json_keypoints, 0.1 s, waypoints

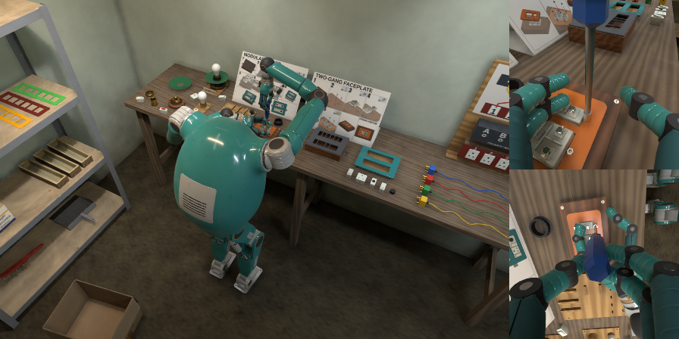R 442 39 1040, 2 0 -100, -100 3 -2, 12, tips 0 -14 146, 12 18 146, -12 12 146. L 440 28 892, 40 -85 -34, -91 -42 -1, 51, tips 0 35 145, 12 -33 147, -12 -33 146. Base. Camera -872 -680 2171, 58 35 -73, 51 -86 0
{"right": {"points": [440.4, 39.3, 1160.0, 458.2, 38.3, 1040.2, 426.4, 39.3, 1039.7], "thumb": [0.0, -13.9, 145.6], "index": [11.5, 18.5, 145.8], "middle": [-11.5, 11.6, 145.7]}, "left": {"points": [391.5, 130.0, 932.7, 407.6, 12.9, 891.8, 471.6, 42.6, 892.8], "thumb": [0.0, 34.6, 145.4], "index": [11.5, -32.9, 146.9], "middle": [-11.5, -33.1, 146.0]}, "base": [0.0, 0.0, 0.000]}

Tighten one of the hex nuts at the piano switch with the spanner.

{"right": {"points": [441.9, 35.6, 1159.0, 450.1, 29.2, 1039.0, 435.2, 43.3, 1039.0], "thumb": [0.0, -2.0, 140.5], "index": [11.5, 6.1, 142.0], "middle": [-11.5, 6.5, 143.7]}, "left": {"points": [392.3, 130.3, 932.6, 408.0, 13.1, 892.0, 471.8, 42.4, 893.1], "thumb": [0.0, 34.8, 145.2], "index": [11.5, -33.0, 147.0], "middle": [-11.5, -33.1, 147.0]}, "base": [0.0, -0.5, 0.000]}
